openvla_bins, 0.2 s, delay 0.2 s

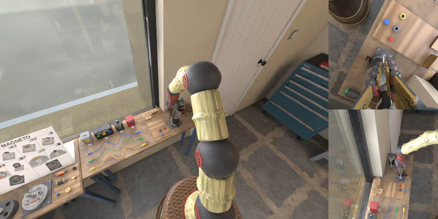R 61 52 1022, 0 64 77, -87 -38 32, 8. Camera 952, 0 -65 -76

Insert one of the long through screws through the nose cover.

128 127 127 128 128 128 35
